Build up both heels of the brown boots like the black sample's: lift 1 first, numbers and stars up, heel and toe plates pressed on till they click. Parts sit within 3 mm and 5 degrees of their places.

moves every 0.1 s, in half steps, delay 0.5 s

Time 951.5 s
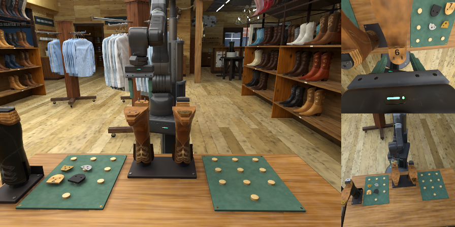C516 R470548478500600500400500502064e488441554

R417566466
R422574470498502502500
R426580471
R428582475498502500500
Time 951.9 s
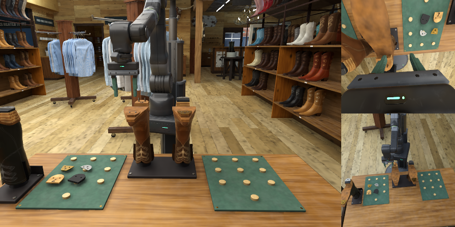C516 R454547467501600501400500502064e484443545

R430582475
R430584475500502502500
R430584475500502502500
R430582475
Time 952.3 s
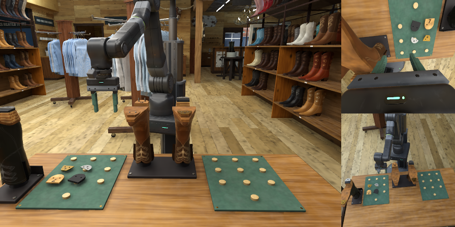C516 R437561460500600500400500504064e476449528

R430582475498502502500
R430582475
R430582475
R432582475498500500500
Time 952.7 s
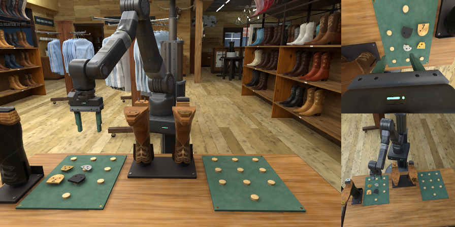C516 R421579454500600500400500505064e464459513

R436578477
R442568478
R455552483
R469536490
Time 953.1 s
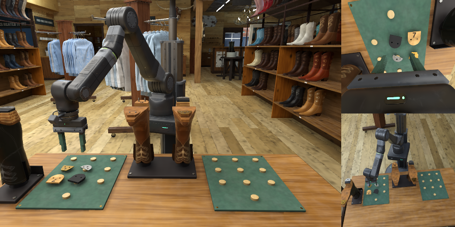C516 R406597448500600500400500506064e452473500

R486518495
hold
R502498500
hold
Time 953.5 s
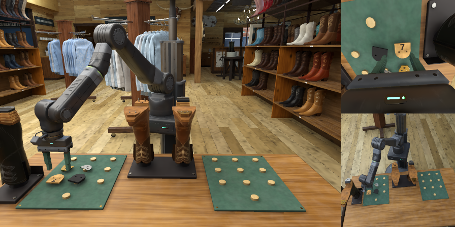C516 R392613443500600500400500506064e441489492

hold
hold
hold
R504496502
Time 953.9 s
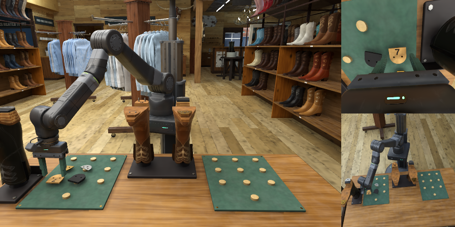C516 R389617442500600499400500506064e438495490

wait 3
R500512502
R500524502502500500500
R502526500
R502518500
R502508502
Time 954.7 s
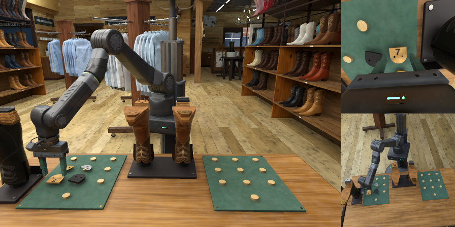C516 R390617442500600499400500506064e438494490

hold
hold
R502498500500500500478
hold
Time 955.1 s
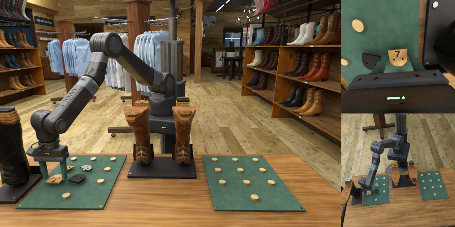C516 R390621442500600500400500506064e438497488

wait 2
R500498502
hold
R502496502
R504476502
